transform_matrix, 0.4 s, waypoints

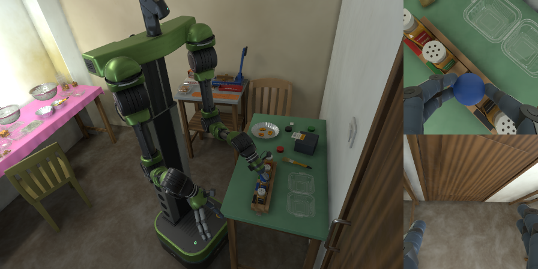R 525 -300 241, 69 -13 -72, 27 -87 41, 126, tips 0 -75 146, 12 74 147, -12 74 147. L 507 112 128, 19 36 -92, 87 -50 -2, 37, tips 0 26 145, 12 -27 147, -12 -29 146. Base. Camera 919 -687 1091, -57 56 -61, 76 64 -11
right matrix: 0.676 0.271 0.686 0.525 0.477 -0.870 -0.126 -0.300 0.562 0.412 -0.717 0.241; gripper: 0.126; thumb: 0.000 -0.075 0.146; index: 0.012 0.074 0.147; middle: -0.012 0.074 0.147
left matrix: 0.460 0.868 0.186 0.507 0.792 -0.496 0.357 0.112 0.402 -0.017 -0.915 0.128; gripper: 0.037; thumb: 0.000 0.026 0.145; index: 0.012 -0.027 0.147; middle: -0.012 -0.029 0.146
base: 0.000 0.000 0.000

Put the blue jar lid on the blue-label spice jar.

right matrix: 0.676 0.271 0.686 0.524 0.477 -0.870 -0.126 -0.300 0.562 0.412 -0.717 0.241
left matrix: 0.545 0.807 0.228 0.507 0.735 -0.591 0.332 0.112 0.403 -0.014 -0.915 0.116; gripper: 0.021; thumb: 0.000 0.019 0.143; index: 0.012 -0.019 0.145; middle: -0.012 -0.025 0.145
